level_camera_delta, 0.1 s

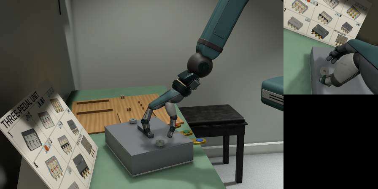R 39 369 894, -7 96 -28, -98 0 22, 44, tips 15 18 125, 24 76 125, 7 79 125. Base. Camera 1261, -1 27 96, 100 4 0

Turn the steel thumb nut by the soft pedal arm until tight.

R520467503507492498552t500471499i500527500m500526500 B500500500
